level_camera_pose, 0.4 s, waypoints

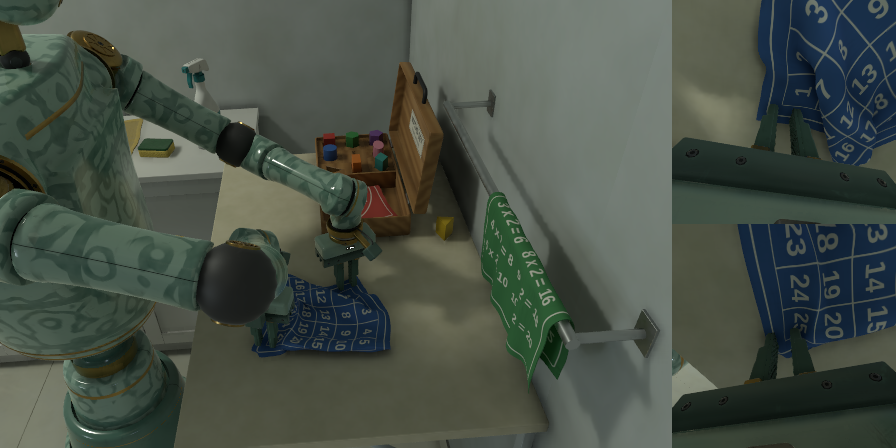R -158 791 702, -1 100 0, 98 1 -19, 17. L -6 792 852, 0 100 -1, -92 -1 -40, 17. Base. Camera 805, -2 60 80, 100 4 0
R461698425499600500598501481017 L498698463500600499408499460017 B500500500

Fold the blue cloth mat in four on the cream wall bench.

R461698425500600500598500481014 L498699463500600499408499461017
